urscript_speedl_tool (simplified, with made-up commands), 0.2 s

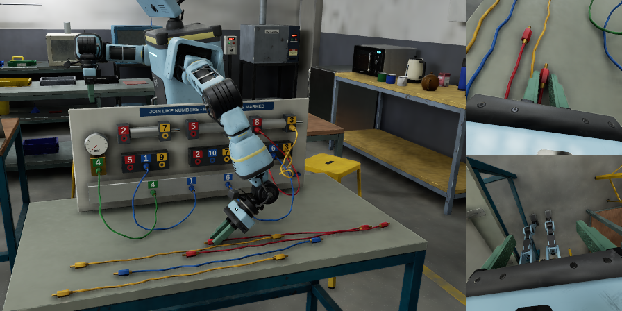R -583 345 1865, 0 100 0, -32 0 95, 110. L -43 656 1232, -71 65 -27, -35 0 94, 18. Base. Camera 671, 0 30 95, 100 -1 0

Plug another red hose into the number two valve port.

right: speedl(in_tool([0.000, 0.000, 0.000, 0.00, 0.00, 0.00]), a=5)
right: rq_move(0)
left: speedl(in_tool([-0.005, -0.001, 0.004, 0.00, 0.00, 0.00]), a=5)
left: rq_move(213)
set_base([0.000, 0.000, 0.00])
